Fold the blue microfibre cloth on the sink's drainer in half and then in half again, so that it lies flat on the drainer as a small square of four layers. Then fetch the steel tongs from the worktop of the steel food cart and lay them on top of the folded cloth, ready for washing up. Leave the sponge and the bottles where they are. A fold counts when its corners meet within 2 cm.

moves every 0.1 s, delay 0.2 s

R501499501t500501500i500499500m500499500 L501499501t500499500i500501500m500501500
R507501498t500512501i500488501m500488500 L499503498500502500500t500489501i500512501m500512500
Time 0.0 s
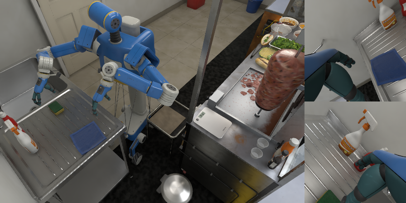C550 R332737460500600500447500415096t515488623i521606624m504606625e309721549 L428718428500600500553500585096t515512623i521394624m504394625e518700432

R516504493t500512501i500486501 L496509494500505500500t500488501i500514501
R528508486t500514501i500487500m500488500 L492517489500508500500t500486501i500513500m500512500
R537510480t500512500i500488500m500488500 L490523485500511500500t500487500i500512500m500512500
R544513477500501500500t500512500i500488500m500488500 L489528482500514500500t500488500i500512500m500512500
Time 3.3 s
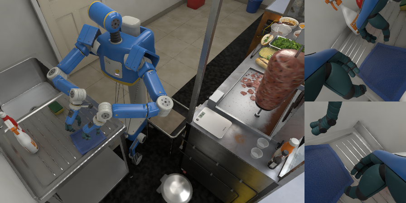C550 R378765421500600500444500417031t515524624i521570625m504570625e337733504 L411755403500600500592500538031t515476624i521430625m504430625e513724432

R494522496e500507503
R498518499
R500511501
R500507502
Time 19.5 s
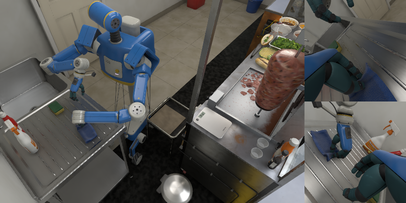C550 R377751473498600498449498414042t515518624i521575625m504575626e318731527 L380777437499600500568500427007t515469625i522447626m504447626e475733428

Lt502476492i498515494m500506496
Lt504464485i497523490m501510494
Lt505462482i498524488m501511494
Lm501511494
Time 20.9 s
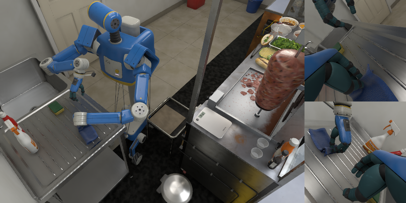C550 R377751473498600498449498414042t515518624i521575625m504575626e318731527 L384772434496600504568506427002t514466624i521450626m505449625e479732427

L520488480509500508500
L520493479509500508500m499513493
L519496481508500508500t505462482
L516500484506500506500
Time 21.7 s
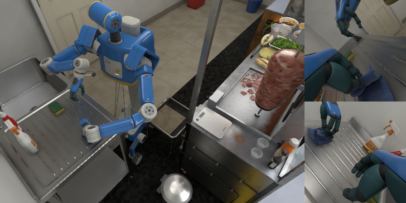C550 R377751473498600498449498414042t515518624i521575625m504575626e318731527 L396767420479595524565532431000t514465624i521449626m503450625e490736429

hold
hold
L504502499501497502500
L507506496502494504500
L509510493504494505500e512508505
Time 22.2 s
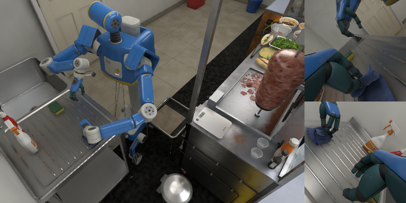C550 R377751473498600498449498414042t515518624i521575625m504575626e318731527 L397767420478594524565533432000t514465625i521449626m502451625e491737429

L508511493504496505500
L507510494504498504500m503512494
L505508496503499503500
L503504499
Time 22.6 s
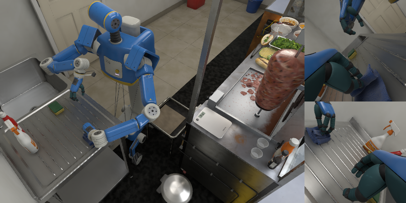C550 R377751473498600498449498414042t515518624i521575625m504575626e318731527 L400772417470592527567540438000t514465624i521449626m503451625e495740431

L501501501500500501500
hold
L500499501
hold
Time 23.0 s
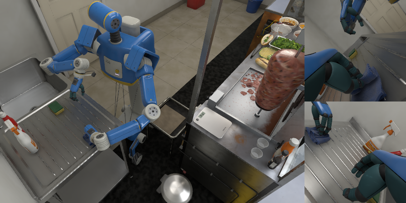C550 R377751473498600498449498414042t515518624i521575625m504575626e318731527 L400773416469591528566542438000t515465624i522449626m506450626e495741432

Lt504466484i497523488m499510493
Lt502482493i499507496m499499497
Lt501502499i500488500m499487500
Lt501510500i500484500m501487500
Lt501513501i499485499m501484501
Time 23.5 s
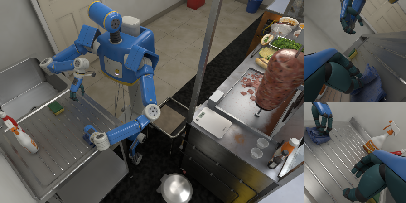C550 R377751473498600498449498414042t515518624i521575625m504575626e318731527 L400773416469591528566542438001t514464624i522447626m504448625e495741432

Lm500490500
Lt500503500i500497500m500496500
Li500501500
Lt500499500
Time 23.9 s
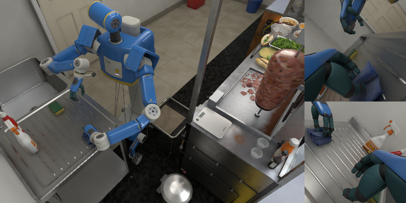C550 R377751473498600498449498414042t515518624i521575625m504575626e318731527 L400773416469591528566542438029t515475625i521431625m504431625e495741432

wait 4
L500494501t500507500i500493500m500493500
L500488501
L500481501
L501476502
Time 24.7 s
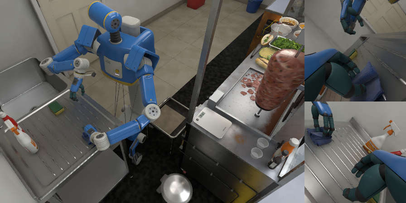C550 R377751473498600498449498414042t515518624i521575625m504575626e318731527 L400772416469591528566542438034t515478625i521428625m504428625e495741432

L502470500498500498500
L504466498496500496500
L507468495493500493500
L510473494491500490500e502471491
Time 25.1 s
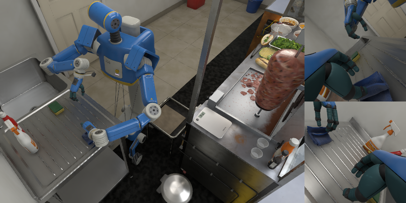C550 R377751473498600498449498414042t515518624i521575625m504575626e318731527 L401761416471592526567539437041t515481624i521425625m504425625e496736430

L511479493491500489500
L510481493491500490500
L509485495493500492500
L507487496494500493500
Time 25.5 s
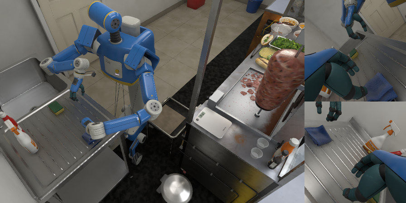C550 R377751473498600498449498414042t515518624i521575625m504575626e318731527 L405752412484598515571522434041t515481624i521425625m504425625e497725427

L504492498
hold
hold
hold
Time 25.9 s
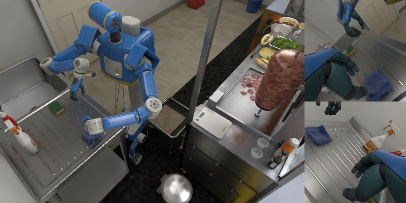C550 R377751473498600498449498414042t515518624i521575625m504575626e318731527 L407749411490599510573514433041t515481624i521425625m504425625e497721426

hold
hold
L500499502
hold
L500499502
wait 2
R494499502e500504506 L503499499500495499500
R487499502500501500500e497510513 L506500496500489499500
R480499504500502500500e495512520 L509500494500482499500
R476500505500502500500e490502526 L512500492500477499500
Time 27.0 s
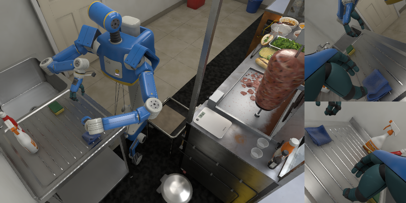C550 R377751473498600498449498414042t515518624i521575625m504575626e318731528 L408750411490599510574514434041t515481624i521425625m504425625e497722426

R471500505500502500500e482484534 L515501490501472498500
R467500505500503500500e478471539 L516502488501469497500
R465499505500504500500e481476540 L516501488501467497500
R464500506500504500500e488485538 L516501488500467498500
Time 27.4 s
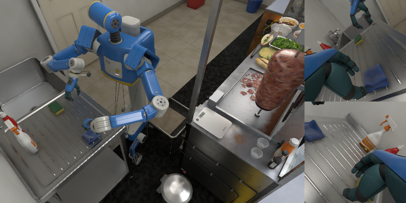C550 R367751474498600499447498415042t515518624i521575625m504575626e314732538 L412750407490599507590512459041t515481624i521425625m504425625e508720429

R464500505500503500500e491491538 L517502488500467498500
R465500505500503500500 L517502488501468498500
R465500505500503500500 L517502487501467498500
R465500505500503500500 L516502487501467498500
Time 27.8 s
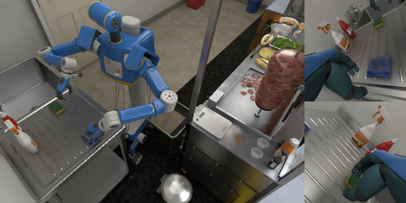C550 R353752476499600499443498418042t515518624i521575625m504575626e309724553 L418752401491600503600509502041t515481624i521425625m504425625e520714434

R465500505500503500500 L516502487501467497500
R465500505500503500500e500497526 L516501487501467497500
R465500505500503500500 L516501487500467497500
R465500505500504500500 L516502487500467498500
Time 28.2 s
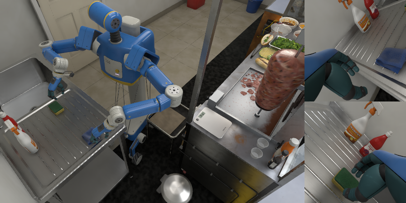C550 R340752477499600499440499420042t515518624i521575625m504575626e307720566 L425753396493600501589506545041t515481624i521425625m504425625e527708438

R466500505500504500500 L516501487500467498500
R467500505500503500500 L516502487501468498500
R469500504500502500500 L514502488501471498500
R473500504500502500500 L513502490501474498500
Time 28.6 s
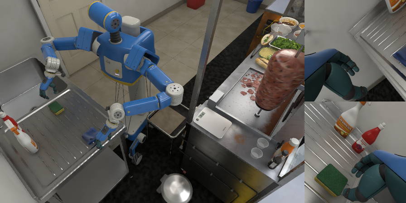C550 R326752479499600500436499423042t515518624i521575625m504575626e308718575 L432754390497600499560503580041t515481624i521425625m504425625e527707438

R479499503500502500500 L510501492500479498500
R484499503500502500500 L508500494500484498500
R492499502 L504499498500492499500
R497499502
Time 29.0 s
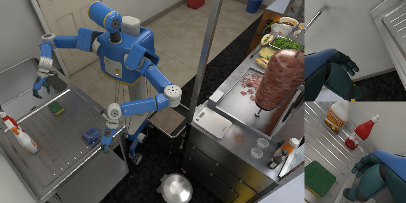C550 R315753480500600500434500425042t515518624i521575625m504575626e309716580 L437755385499600500528500596041t515481624i521425625m504425625e525708436

hold
L501499501500500500500
hold
hold
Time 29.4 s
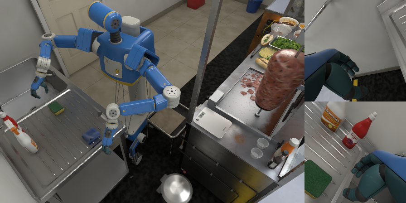C550 R312753481500600500433500425042t515518624i521575625m504575626e309715581 L438755385500600500521500598041t515481624i521425625m504425625e523709435

R501499500
R502499500 L501499500
hold
hold
hold
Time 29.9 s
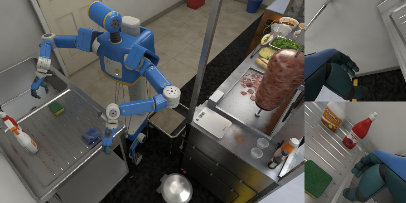C550 R312753481500600500433500425042t515518624i521575625m504575626e309715580 L438756385500600500521500598041t515481624i521425625m504425625e523709435

B500499500
L501498501 B499491500
B497476500
B495460500
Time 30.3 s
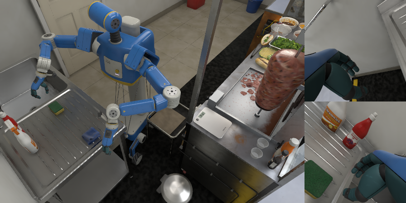C550 R312753481499600500433500425042t515518624i521575625m504575626e309715580 L438756384500600500521500598041t515481624i521425625m504425625e523709435

L493495507 B493448501
B492443501
B493446500
B494456500
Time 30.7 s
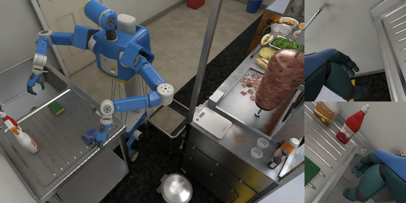C550 R297753493499600500433500425042t515518624i521575625m504575626e293715594 L423756397500600500521500598041t515481624i521425625m504425625e508709448

B496472500
B498489500
B496498501
B490499504
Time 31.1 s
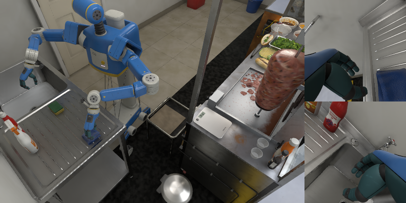C550 R284754504501600499433500425042t515518624i521575625m504575626e283716601 L410755408501600499521500598041t515481624i521425625m504425625e498709457

B482494507
B474490509
B467486511
B460484514
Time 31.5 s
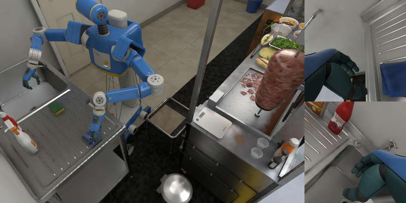C550 R292753504499600501435500424042t515518624i521575625m504575626e284715605 L419757411500600501519499598041t515481624i521425625m504425625e502709465

B454483516
B448482518
B443480520
B439478522
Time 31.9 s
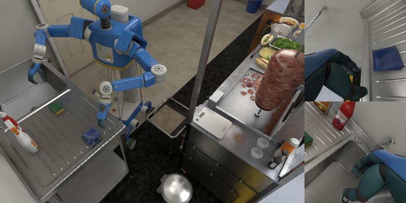C550 R295753517500600500438500422042t515518624i521575625m504575626e286715615 L425756428500600500516500599041t515481624i521425625m504425625e507709481

B435476523
B433475524
B431474524
B429474525
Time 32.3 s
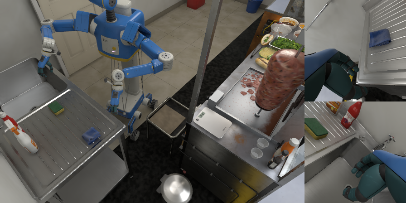C550 R306753539499600500443500418042t515518624i521575625m504575626e289715637 L443756459500600500509500600041t515481624i521425625m504425625e521709521

B429474525
R500498502 B430474525
B430474525
B432475524
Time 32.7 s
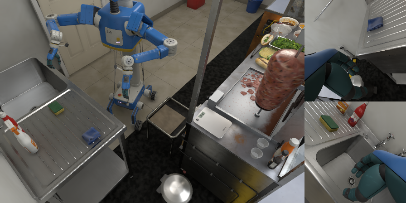C550 R314753559499600500449500414042t515518624i521575625m504575626e291715653 L455756488500600500502500600041t515481624i521425625m504425625e528709549

B434476523
B439477522
B443479521
B448481519
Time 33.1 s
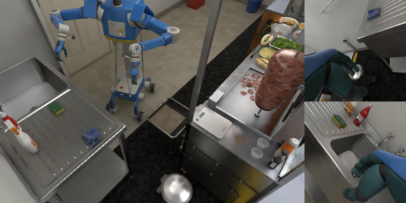C550 R321753580499600500455500411042t515518624i521575625m504575626e291715673 L466755520500600500496500600041t515481624i521425625m504425625e535709586

B453483516
B459485514
B465487512
B472490510
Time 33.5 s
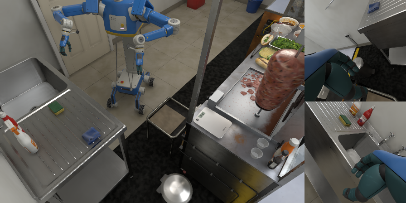C550 R324753597500600500459500409042t515518624i521575625m504575626e291716689 L473755544500600500490500600041t515481624i521425625m504425625e539709615

B480493507
B488496505
B495499503
B499503503
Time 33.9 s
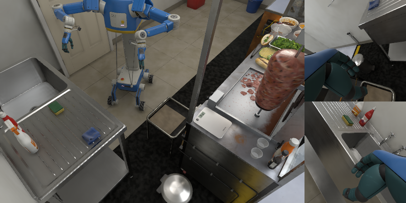C550 R326753606500600500462499408042t515518624i521575625m504575626e290716698 L476755557500600500488500599041t515481624i521425625m504425625e540709631

B501510507
B501518512
B502526518
B502533524
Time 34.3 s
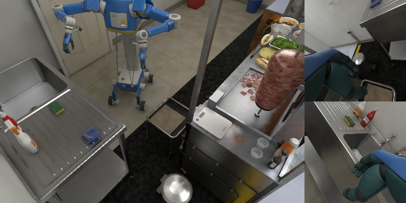C550 R329753604500600500463500407042t515518624i521575625m504575626e291716697 L480755557501600500486500599041t515481624i521425625m504425625e543709634

B502540529
B502546533
B502552537
B502557541
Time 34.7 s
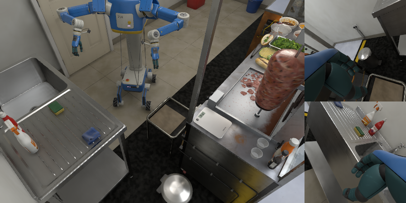C550 R352753593500600500470500405042t515518624i521575625m504575626e305716684 L506756557501600500479500598041t515481624i521425625m504425625e560709639

B502562546
B502566548
B502570551
B502573553
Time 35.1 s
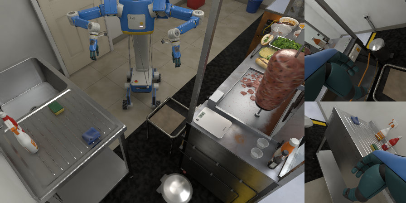C550 R397753578500600500483500401042t515518624i521575625m504575626e341716660 L554756563500600500466500594041t515481624i521425625m504425625e600709653

B502575555
B502576555
B502576556
B502577556
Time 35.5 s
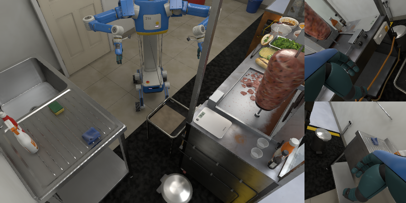C550 R442753569500600500497500400042t515518624i521575625m504575626e370716645 L600756575500600500454500589041t515481624i521425625m504425625e628709667

B502575555
B501573553
B501571552
B502567548
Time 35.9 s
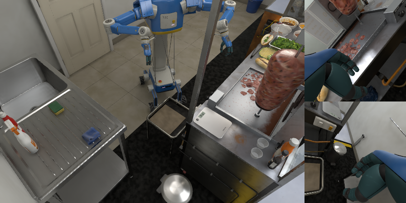C550 R503753566500600500515500401042t515518624i521575625m504575626e423715627 L657756601500600500439500579041t515481624i521425625m504425625e672709700

B503563546
B502559543
B502552539
B502547535
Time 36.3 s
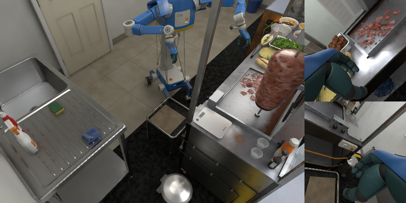C550 R548753572499600500528500404042t515518624i521575625m504575626e461715621 L696756627500600500429500570041t515481624i521425625m504425625e698709726

B502541530
B501535525
B501527520
B501519514
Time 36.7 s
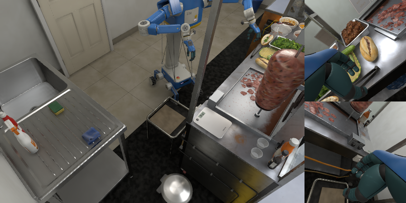C550 R577753579499600499536500407042t515518624i521575625m504575626e486715621 L720756647500600500423500563041t515481624i521425625m504425625e713709746

B501512509
hold
hold
hold
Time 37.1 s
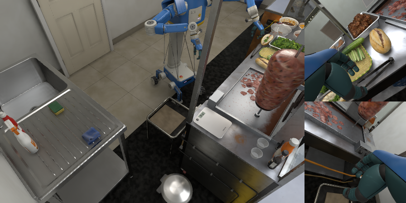C550 R587753582499600499539500408042t515518624i521575625m504575626e494715621 L727756654500600500421500561041t515481624i521425625m504425625e717709752

hold
hold
hold
L504507496t500498500
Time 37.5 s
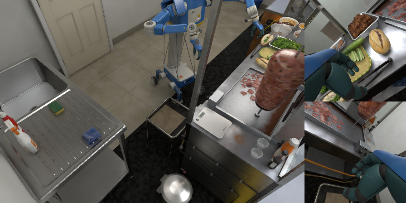C550 R585753581500600500539500408042t515518624i521575625m504575626e494715621 L726755653500600500421500561041t515481624i521425625m504425625e717709752

L506515489t500494499i500503500m500502500
L509524483t500499500i500499500m500500501
L511528480t500495500i500503500m500502500
R499499500 L512532479t500502500i500501500m500501500
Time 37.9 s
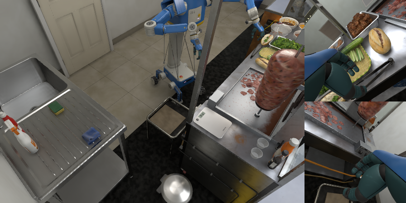C550 R586753581500600499539500408042t515518624i521575625m504575626e494715621 L728760650500600500421500561037t515478624i521426625m504426625e717711750

L512535481t500502500i500501500
L509536486
L505534491
L502530496
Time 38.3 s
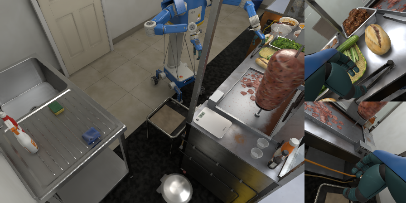C550 R586753581500600500539500408042t515518624i521575625m504575626e494715621 L733773642500600501421499561037t515479624i521427625m504427625e717719743

L501525500
L500517501499500500500
L499512501
L499505501
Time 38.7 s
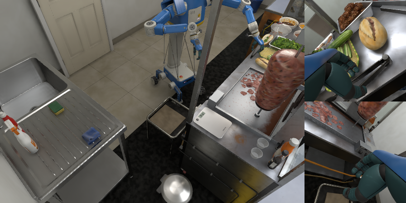C550 R586753581500600500539500408042t515518624i521575625m504575626e494715621 L734785640500600500421500561037t515479624i521427625m504427625e716726740

L499501501
hold
hold
Lm500499500
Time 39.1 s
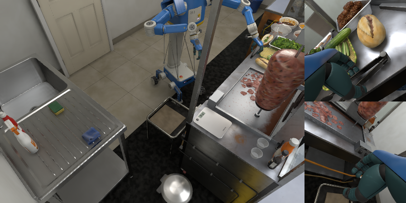C550 R586753581500600500539500408042t515518624i521575625m504575626e494715621 L734787640500600500421500561037t515479624i521427625m504427625e715728740

hold
Lt500495500i500504500m500505500
hold
Li500504500
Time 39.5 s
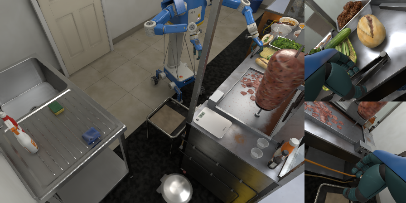C550 R586753581500600500539500408042t515518624i521575625m504575626e494715621 L734787640500600500421500561037t515479624i521427625m504427625e715728740

Lt500496500i500504500m500499500
Lt500496500i500504500
Lt500496500i500504500
Lt500499500i500501500m500501500
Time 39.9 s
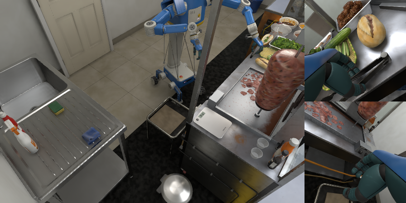C550 R586753581500600500539500408042t515518624i521575625m504575626e494715621 L734788641500600500421500561026t515473624i521433625m504431625e715728740

Lt501488497i500508498m500505499
Lt502474491i499517494m500510497
Lt504466485i499522491m500512495
Lt504474488
Lt504477490i499520492m500510497
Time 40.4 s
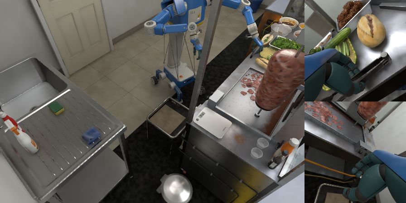C550 R586753581500600500539500408042t515518624i521575625m504575626e494715621 L734788641500600500421500561015t515466623i521438624m504435624e715728740

Lt503484494i499516494m500507498
Lt503487495i499513496m500506499
Lt503485494
Lt503482493i499514495m501507498
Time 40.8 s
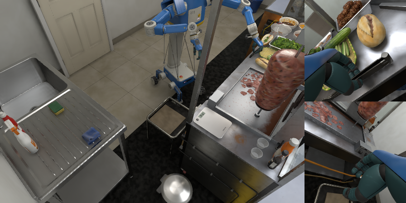C550 R586753581500600500539500408042t515518624i521575625m504575626e494715621 L734788640500600500421500561008t515462622i521441624m504438623e715728740

hold
Le501496498
L499497501
hold
